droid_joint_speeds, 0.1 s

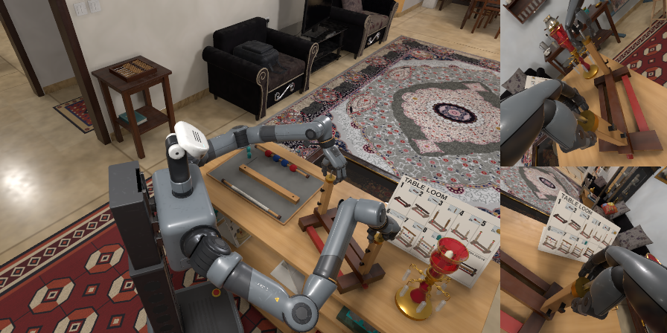R joints 52 59 -28 101 57 -85 36, 662 -261 293, 0 0 -100, 100 6 0, 38, tips 16 21 123, 26 75 124, 6 76 124, -13 40 61. L joints 72 43 -41 84 88 -79 -15, 655 59 295, 0 1 -100, -41 91 1, 38, tips 17 -20 124, 26 -76 125, 6 -73 124, -13 -40 60. Torso joints 571. Base. Camera 4 -766 1223, 25 70 -66, 95 -32 2

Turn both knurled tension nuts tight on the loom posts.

[0.11, -0.08, 0.29, -0.61, 1.27, 0.10, -2.38, 0.51, 0.000, 0.000, 0.000, 0.000, 0.000, 0.000, 0.000, 0.000, 0.000, 0.000, 0.000, 0.017, -0.05, 0.20, -0.36, 0.73, -1.27, 0.05, 2.54, 0.51, 0.000, 0.000, 0.000, -0.004, 0.012, 0.000, 0.000, 0.000, 0.000, 0.000, 0.000, 0.021, 0.000, 0.000, 0.000, 0.00]
